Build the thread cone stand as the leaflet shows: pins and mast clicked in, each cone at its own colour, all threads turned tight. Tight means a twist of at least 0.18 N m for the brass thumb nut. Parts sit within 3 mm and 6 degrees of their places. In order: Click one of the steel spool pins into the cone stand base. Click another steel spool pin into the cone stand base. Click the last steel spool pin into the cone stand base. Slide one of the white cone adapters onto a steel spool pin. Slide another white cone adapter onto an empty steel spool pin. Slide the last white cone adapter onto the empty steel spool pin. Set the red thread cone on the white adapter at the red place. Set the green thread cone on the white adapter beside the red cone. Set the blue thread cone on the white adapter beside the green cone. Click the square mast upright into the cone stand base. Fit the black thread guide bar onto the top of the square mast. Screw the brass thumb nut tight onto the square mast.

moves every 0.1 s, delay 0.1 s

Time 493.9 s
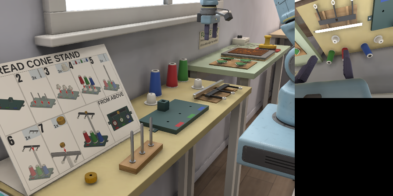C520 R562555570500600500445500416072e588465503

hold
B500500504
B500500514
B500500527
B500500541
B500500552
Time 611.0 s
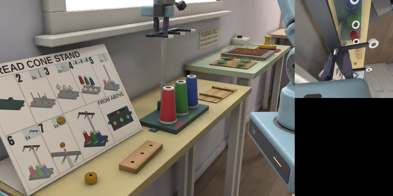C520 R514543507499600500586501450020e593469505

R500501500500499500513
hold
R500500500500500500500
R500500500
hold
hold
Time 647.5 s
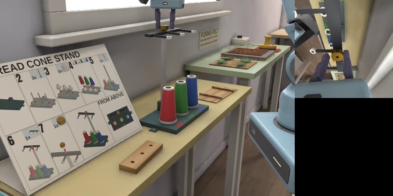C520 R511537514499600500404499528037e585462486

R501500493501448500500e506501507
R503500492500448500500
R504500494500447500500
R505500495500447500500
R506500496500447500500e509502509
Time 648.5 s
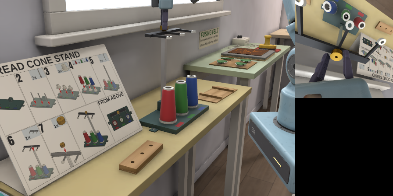C520 R515537509499600500507500400037e593464495

R506499504500448500500e509506515
R505500505500448500500e508508517
R504501506500449500500e507509518
R502501507500449500500e505510519
R501500507500449500500e504511519
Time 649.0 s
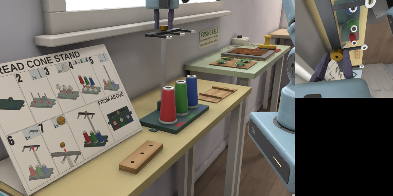C520 R518537511499600500592501460037e598467504

R500500507500450500500e503512518
R499500507500450500497e501513517
R496500505500454500500e498511515
R495500502500462500463e496509512
R496500500500478500500
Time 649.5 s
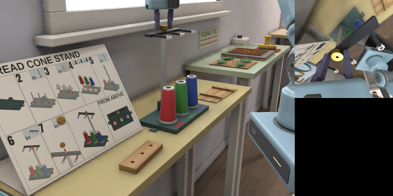C520 R518537515499600499586501551034e599474514

R498500500
R499500500500499500500
hold
hold
R499500499500503500500
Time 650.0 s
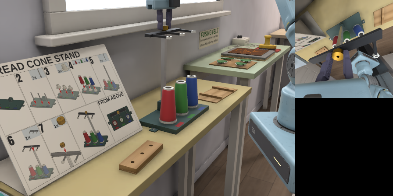C520 R517537515500600499574501567026e598475515

R500500498500517500500
R501500497500533500500
R501500495500544500500e500491487
R500500495500549500500e499490485
R500500494500552500500e498489483
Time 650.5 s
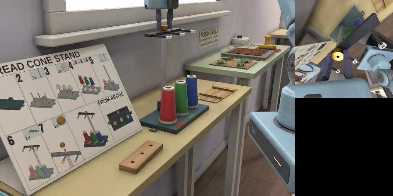C520 R518537514499600499592501540026e599472512

R499500494501552500500e496489482
R498500495500553500500
R497500495500552500500
R496500496500552500500
R495500497500553500500e492493484
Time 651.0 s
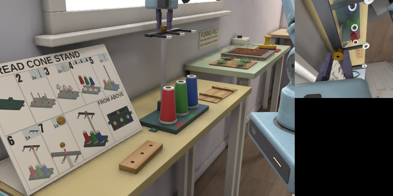C520 R517537511499600499578500438026e596467502

R495500498500554500500e491495487
R495500499500554500500e491495487
R495500500500554499500e490496488
R495500501500552500500e491497489
R496500502500552500500e492498490
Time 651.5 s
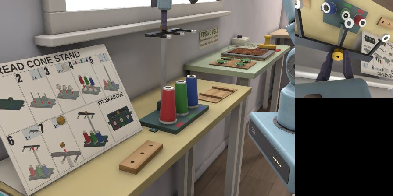C520 R514537510499600500488500401026e592463494

R496500503499553500500e492498491
R497500503499554500500e492498492
R498500504499554500500
R499500504499553500500
R500500504499554500500
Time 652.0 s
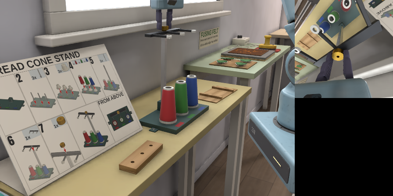C520 R512537512499600500410500457026e587462489

R501500504499553500500e497499495
R502500504499553501500e498499496
R503500504499553501500e498499494
R503500503499553500500e498498492
R504500502499554500500
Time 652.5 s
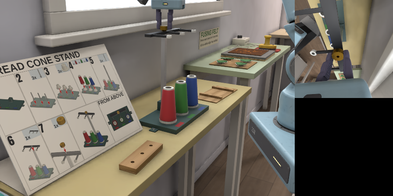C520 R512537515500600500416500554026e585462486

R505500501499553500500
R505500500499553500500
R505500499499550500500e501498494
R504500499499544500500e502498495
R504499498500531500500e502498495
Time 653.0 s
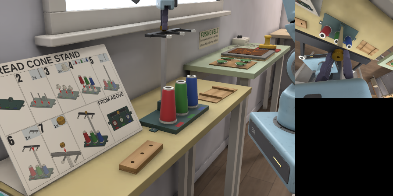C520 R514537516500600500489500599027e584460481

R501499498500513500500
hold
hold
R500500499500501500518
hold
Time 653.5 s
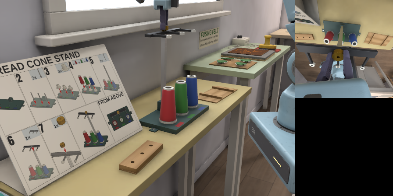C520 R515537516499600500525500597026e585460480

hold
hold
hold
hold
R500497499
R501494499
